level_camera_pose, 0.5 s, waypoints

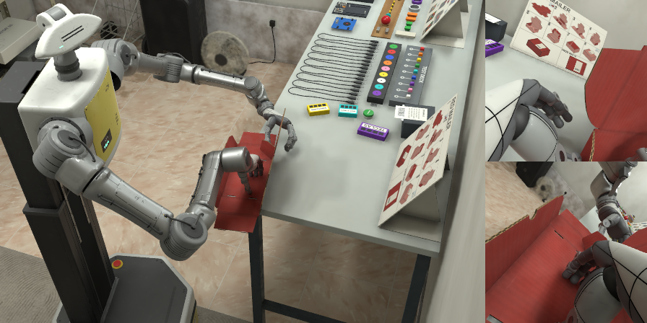R -35 1401 1453, 14 99 -1, 21 -2 98, 66, tips 12 10 134, 24 92 135, 6 93 135, -11 95 131. L 64 1373 1609, -16 47 -87, -98 0 19, 45, tips 14 -21 134, 25 -82 135, 6 -83 135, -11 -83 131. Base. Camera 2240, -3 67 74, 100 4 0
R491850613514599499521498598066t500500500i500500500m500500500r500500500 L516843652484547413402500519045t500500500i500500500m500500500r500500500 B500500500

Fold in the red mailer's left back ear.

R491852613514599499521498598067t499500500i501501500 L510844637482537409402500519048t500503500
